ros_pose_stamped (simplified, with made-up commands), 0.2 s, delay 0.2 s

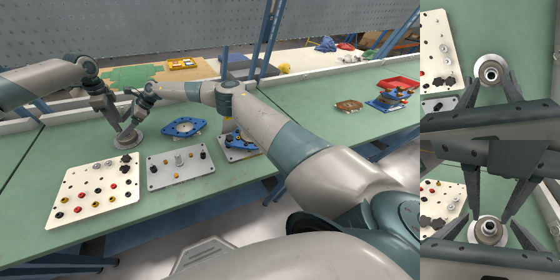R 738 216 66, 0 78 -62, 100 0 1, 120. L 737 216 90, 0 0 -100, 100 0 0, 58. Base. Camera 132 -24 529, 63 -22 -74, -33 -95 0
right_pose: {position: {x: 0.7381, y: 0.2158, z: 0.0658}, orientation: {x: -0.636, y: -0.637, z: -0.310, w: 0.306}}
right_gripper: {position: 0.1200}
left_pose: {position: {x: 0.7369, y: 0.2164, z: 0.0897}, orientation: {x: -0.708, y: -0.707, z: 0.002, w: 0.001}}
left_gripper: {position: 0.0580}
base: {forward: 0.0000, left: 0.0000, turn_left: 0.000}

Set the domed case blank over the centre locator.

right_pose: {position: {x: 0.7402, y: 0.2151, z: 0.0321}, orientation: {x: -0.636, y: -0.637, z: -0.309, w: 0.306}}
left_pose: {position: {x: 0.7408, y: 0.2154, z: 0.0559}, orientation: {x: -0.708, y: -0.707, z: 0.002, w: 0.001}}
